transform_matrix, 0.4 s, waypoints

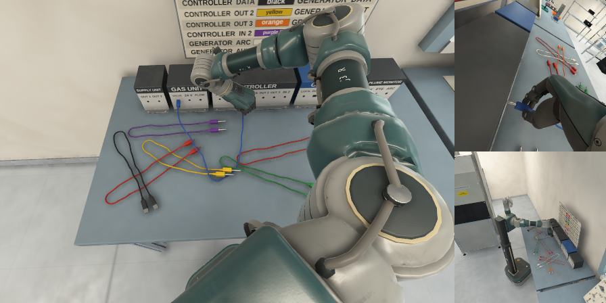R 475 -399 858, 8 -14 -99, -70 -71 4, 7, tips 14 33 124, 24 55 126, 7 54 125, -10 42 56, -22 41 51. Base. Head -37 60. Camera 106 -45 1440, 39 -30 -87, -61 -79 0
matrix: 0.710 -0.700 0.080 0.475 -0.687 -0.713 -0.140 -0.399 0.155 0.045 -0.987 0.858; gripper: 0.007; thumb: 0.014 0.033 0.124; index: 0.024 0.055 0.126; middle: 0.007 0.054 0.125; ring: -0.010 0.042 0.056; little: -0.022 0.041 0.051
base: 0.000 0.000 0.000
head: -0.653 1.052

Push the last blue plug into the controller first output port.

matrix: 0.710 -0.699 0.082 0.477 -0.686 -0.714 -0.141 -0.400 0.157 0.044 -0.987 0.859; gripper: 0.000; thumb: 0.016 0.051 0.118; index: 0.022 0.044 0.122; middle: 0.006 0.046 0.121; ring: -0.010 0.043 0.056; little: -0.021 0.041 0.052
head: -0.652 1.051
